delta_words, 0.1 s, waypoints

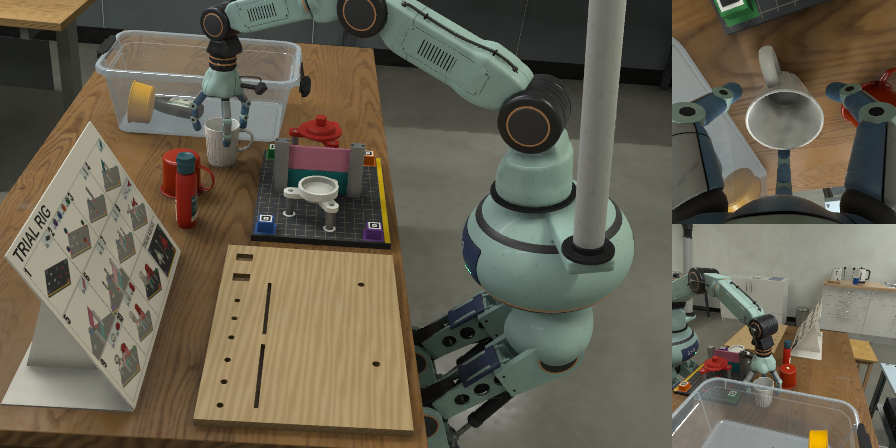R -198 779 1655, 0 100 -1, -70 -1 -71, 103, tips 0 -59 147, 51 30 147, -51 29 147. Base. Camera 862, 4 52 85, 100 -8 0

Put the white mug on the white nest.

R right 0 close 9t500504500i495497500m505497500 B500500500
